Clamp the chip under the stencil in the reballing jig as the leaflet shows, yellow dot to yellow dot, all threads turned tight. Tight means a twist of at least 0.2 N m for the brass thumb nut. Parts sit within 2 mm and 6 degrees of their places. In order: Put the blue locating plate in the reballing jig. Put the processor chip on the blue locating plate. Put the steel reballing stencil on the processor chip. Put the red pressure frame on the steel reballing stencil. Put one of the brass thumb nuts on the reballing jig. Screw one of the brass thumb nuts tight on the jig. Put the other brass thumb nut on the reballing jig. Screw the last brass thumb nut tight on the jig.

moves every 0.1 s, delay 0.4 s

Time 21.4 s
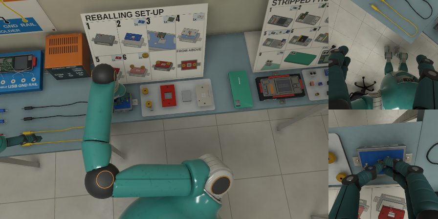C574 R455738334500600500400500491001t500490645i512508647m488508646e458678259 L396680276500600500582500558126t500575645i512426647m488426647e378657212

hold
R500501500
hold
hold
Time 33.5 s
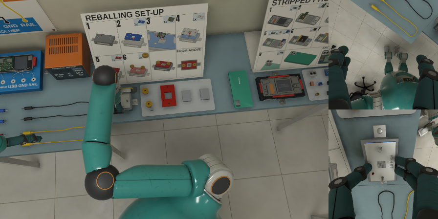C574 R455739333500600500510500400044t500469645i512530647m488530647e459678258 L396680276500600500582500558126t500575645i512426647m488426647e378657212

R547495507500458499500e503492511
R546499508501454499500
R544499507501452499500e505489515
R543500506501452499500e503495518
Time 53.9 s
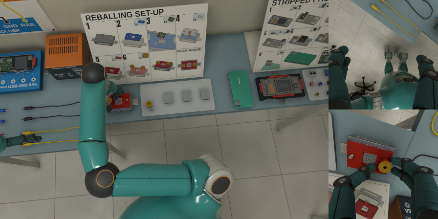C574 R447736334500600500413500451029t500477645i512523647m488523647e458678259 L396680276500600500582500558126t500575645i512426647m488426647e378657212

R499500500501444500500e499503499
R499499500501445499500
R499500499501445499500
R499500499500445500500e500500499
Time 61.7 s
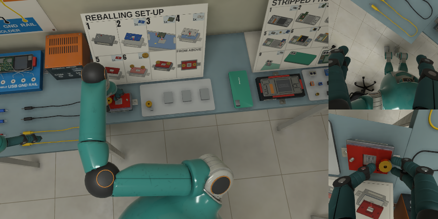C574 R448736334499600500408499461029t500477645i512523647m488522647e458678259 L396680276500600500582499558126t500575645i512426647m488426647e378657212

R499500500501445500500e499503500
R498500500501445500500
R499500500500445499500
R499500500500445500500e500500500
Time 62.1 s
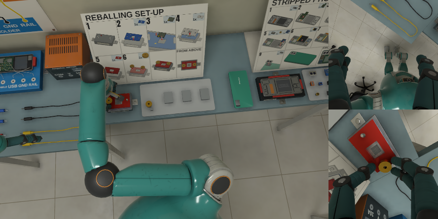C574 R447736334500600500466500406029t500477645i512523647m488522647e458679260 L396680276500600500582500558126t500575645i512426647m488426647e378657212

R499500499501445500500
R499500499501445500500
R500500499501445500500e500500499
R500500499500444500500
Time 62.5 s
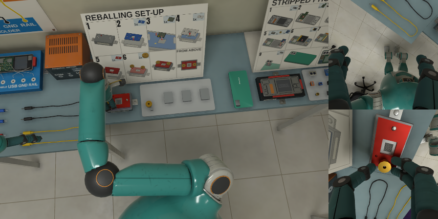C574 R447736334500600500546500411029t500477645i512523647m488522647e458679260 L396680276500600500582499558126t500575645i512426647m488426647e378657212

R500500498500445500500
R500500498501445500500
R501500499501445500500e500501498
R501500499501445500500
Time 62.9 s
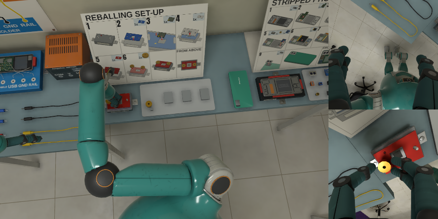C574 R446736334500600500596501473029t500477645i512523647m488522647e458679259 L396680276500600500582500558126t500575645i512426647m488426647e378657212

R501500499501445499500
R501499500501449500500e500500499
R500500500500467500500
hold
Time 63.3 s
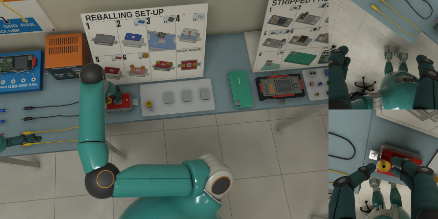C574 R447736333499600500586501551029t500477645i512523647m488522647e459678259 L396680276500600500582499558126t500575645i512426647m488426647e378657212

R500500500500498500500
hold
hold
R500500500500501500500t500503500i500495500m500495500
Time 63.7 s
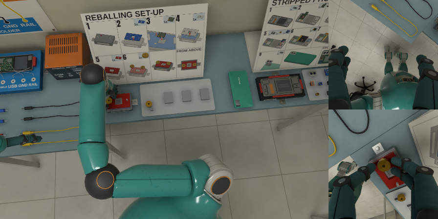C574 R447736333499600500534500594029t500477645i512523647m488522647e459678259 L396680276500600500582499558126t500575645i512426647m488426647e378657212

R500500500500502500500t500504500
R500500500500503500500t500504501i500494500m500495500
R500500500500506500500t500504501i500494500m500495500
R499500500500524500500t500505500i500499500m500495500
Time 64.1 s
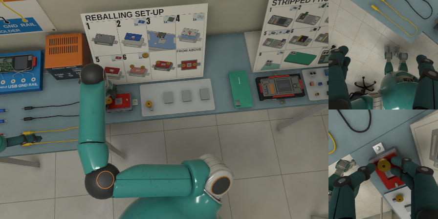C574 R447736333499600500533500595029t500477645i512523647m488522647e459678259 L396680276500600500582500558126t500575645i512426647m488426647e378657212

R499501500499544500500t500501500m500494500e500500501
R499501500499553500500t500506498i500495498m500496499
R499500501499555500500t500515494i500486496m500490496e500500501
R499501501499555500500t500523489i500480492m500484492
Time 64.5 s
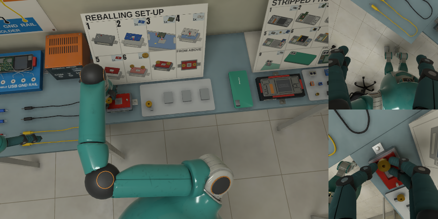C574 R447735333499600500538500593020t500481646i512518647m488517647e459678259 L396680276500600500582500558126t500575645i512426647m488426647e378657212

R500500502500556500500t500523489m500484492e500500501
R500500502500555500500t500524488i500480492m500483492
R500500502500555501500i500481492e500500501
R501500502500555500500e500500500
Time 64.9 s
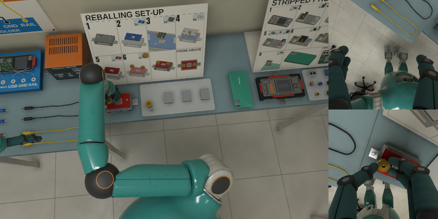C574 R447736333500600500589500546016t500483646i512517647m488515647e458679259 L396680276500600500582500558126t500575645i512426647m488426647e378657212

R501500502499556500500e500499502
R502500502499556500500e500500502
R502500502500555500500e500500501
R502499502500556500500
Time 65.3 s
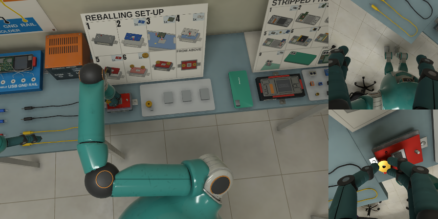C574 R446736333500600500594500466014t500484645i512516646m488514646e458680259 L396680276500600500582499558126t500575645i512426647m488426647e378657212

R503500502500555500500e500500500
R503500501500555500500e501497500
R503499501500555500500e501497500
R503500501499556500500e500500501
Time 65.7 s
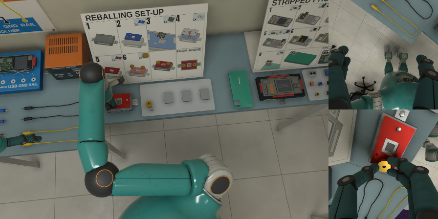C574 R446736334500600500539500408014t500484645i512516646m488514646e458680260 L395680276500600500582499558126t500575645i512426647m488426647e378657212

R503500500499556500500e500500500
R503499500500556500500e501497499
R503500499500556500500e501497498
R502500499500555500500e501498497
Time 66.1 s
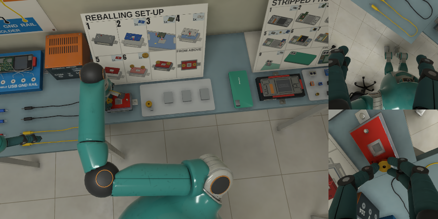C574 R447736334500600500461500408014t500484645i512516647m488514646e458679260 L396680276500600500582499558126t500575645i512426647m488426647e378657212

R502499499499555500500i500480492m500481492e501498499
R502499499499555500500e500500500
R501500499499556500500e500500499
R501500499500556500500e501498498
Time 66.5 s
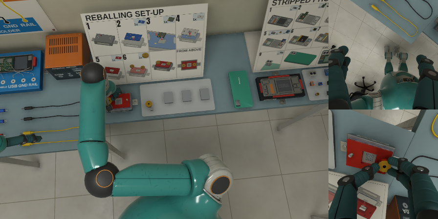C574 R447736334500600500406500467014t500485645i512516647m488515646e458679259 L396680276500600500582499558126t500575645i512426647m488426647e378657212

R500499499500555500500e501498498
R500499499499555500500e500500499
R500500499499552500500e500500500
R500500500500533500500
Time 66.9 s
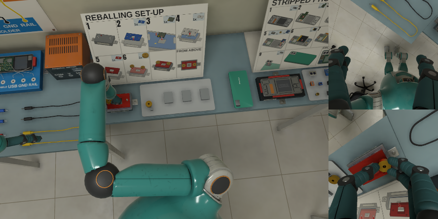C574 R447736333500600500411500546014t500484645i512516647m488514646e458679259 L396680276500600500582499558126t500575645i512426647m488426647e378657212

R500499500500513500500
hold
hold
R501500500500498500500t500517492i500484494m500486494
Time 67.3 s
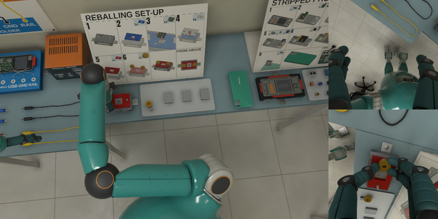C574 R447736333500600500470500596014t500484645i512516647m488514646e458678259 L396680277500600500582499558126t500575645i512426647m488426647e378657212

Rt500506498i500495498m500495498
R500499500500498500500t500499500i500501500m500501500
R500499500500494500500t500498500i500502500m500502500
R501500500500475500500t500497500i500503500m500503500
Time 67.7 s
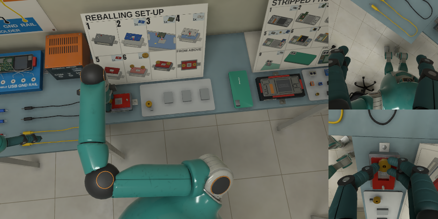C574 R447736333500600500482500598014t500484645i512516647m488514646e458679259 L396680276500600500582499558126t500575645i512426647m488426647e378657212

R501500500500456500500t500497500i500503500m500504500
R501500500501447500500t500495500i500504500m500507500
R501500501501445500500m500507500e500500499
R501500501501445499500i500501500m500504500
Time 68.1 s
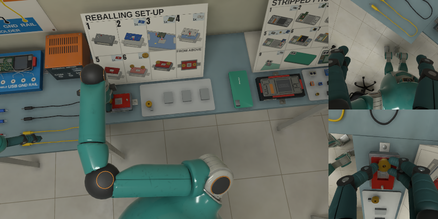C574 R447736333500600500476500597019t500482645i512519647m488516647e458678259 L396680276500600500582500558126t500575645i512426647m488426647e378657212

R500501501500444499500m500501500e499503502
R500500501500444500500m500499500
R500500502501445500500e499502502
R500499502501445500500
